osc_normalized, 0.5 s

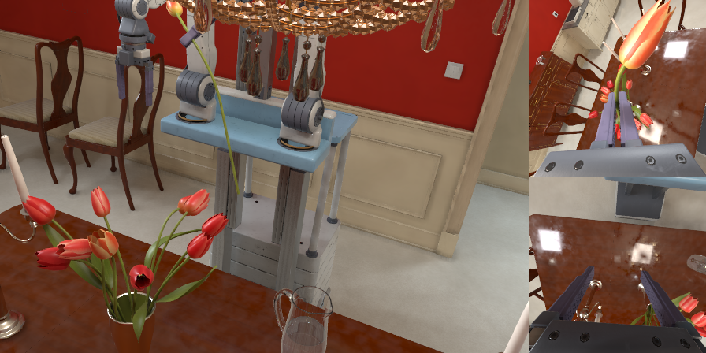R 551 -215 577, 0 0 -100, 0 100 0, 80. L 703 43 795, 57 -46 -68, -82 -40 -41, 5. Camera 1561 586 1000, -83 -32 -45, -40 91 9

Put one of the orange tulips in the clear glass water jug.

[0.000, 0.001, 0.000, 0.000, 0.000, 0.000, -1.00, -0.003, 0.510, -0.648, 0.018, 0.141, 0.032, 0.82]
